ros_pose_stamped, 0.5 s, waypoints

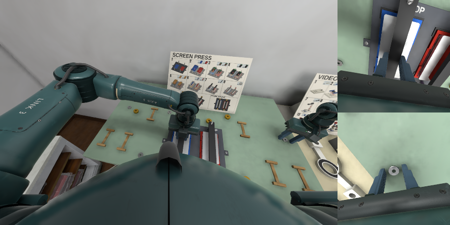R 363 -582 13, 0 0 -100, 45 89 0, 37. L 343 -57 72, 0 0 -100, -21 -98 0, 25. Base. Head 0 50. Camera 106 0 523, 64 0 -77, 0 -100 0
right_pose: {position: {x: 0.3631, y: -0.5820, z: 0.0131}, orientation: {x: -0.232, y: -0.973, z: -0.001, w: 0.001}}
right_gripper: {position: 0.0373}
left_pose: {position: {x: 0.3434, y: -0.0573, z: 0.0719}, orientation: {x: -0.994, y: 0.106, z: -0.001, w: 0.001}}
left_gripper: {position: 0.0253}
base: {forward: 0.0000, left: 0.0000, turn_left: 0.000}
head: {pan: 0.000, tilt: 0.874}

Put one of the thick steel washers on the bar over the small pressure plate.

right_gripper: {position: 0.0173}
left_pose: {position: {x: 0.3434, y: -0.0564, z: 0.0729}, orientation: {x: -0.994, y: 0.107, z: -0.001, w: 0.001}}
left_gripper: {position: 0.0373}
base: {forward: 0.0001, left: -0.0001, turn_left: 0.000}
head: {pan: -0.002, tilt: 0.872}
